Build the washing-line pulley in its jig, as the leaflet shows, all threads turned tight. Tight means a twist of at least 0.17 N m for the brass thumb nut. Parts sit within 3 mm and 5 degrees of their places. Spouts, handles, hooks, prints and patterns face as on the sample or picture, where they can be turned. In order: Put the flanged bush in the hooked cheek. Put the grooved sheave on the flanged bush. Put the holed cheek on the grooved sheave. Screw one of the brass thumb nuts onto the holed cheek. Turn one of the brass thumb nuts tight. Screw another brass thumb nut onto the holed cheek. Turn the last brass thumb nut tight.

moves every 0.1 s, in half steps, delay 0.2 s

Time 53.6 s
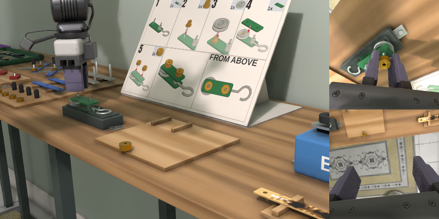C516 R480500396528592529568503427094e388472368 L450559497500600500515500599020e439473568

L500508500
L500508500
L500508500
L500508500
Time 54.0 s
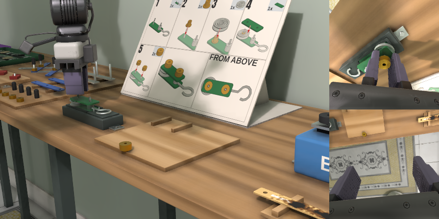C516 R480500396528592529568503427094e388472368 L450561497500600500516500599020e439474567

L500506500
hold
L500502500
hold
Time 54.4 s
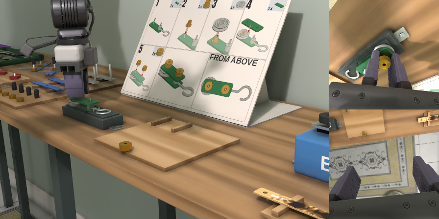C516 R480500396528592529568503427094e388472368 L450562497500600500516500599020e439474567

hold
L500500500
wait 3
L500502500500550500500
L500502498500598500500
L500502498500618500500
L500502498500620500500
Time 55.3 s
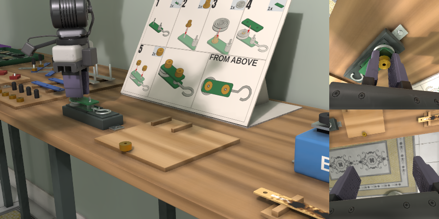C516 R480500396528592529568503427094e388472368 L450562497500600500549500587020e449475568

L500502500500620500500
L500502500500618500500
L500502500500618500500
L500502500500620500500
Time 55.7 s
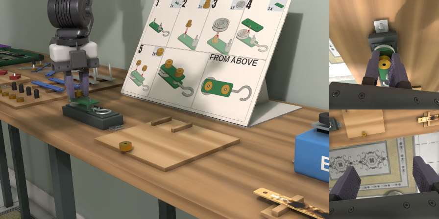C516 R480500396528592529568503427094e388472368 L450562497500600500598500518020e471475565

L500502500500620500500
L500502500500618498500
L500502500500620498500
L500502500500620500500
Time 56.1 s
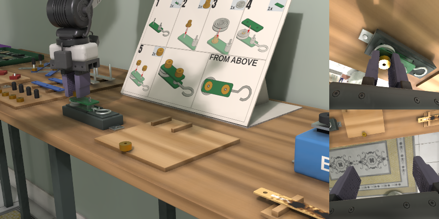C516 R480500396528592529568503427094e388472368 L450562497500600500569500427020e487474558

L500502500500618500500
L500502500500618500500
L500502500500618500500e547500451
L500502500500618500500
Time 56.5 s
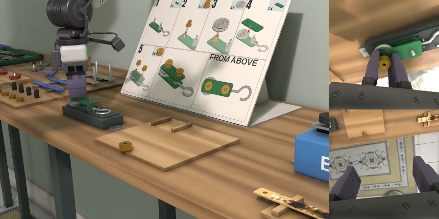C516 R480500396528592529568503427094e388472368 L450562497500600500498500400020e498474549

L500502500500620500500
L500502500500620500500
L500502498500618500500
L500502498500618500500
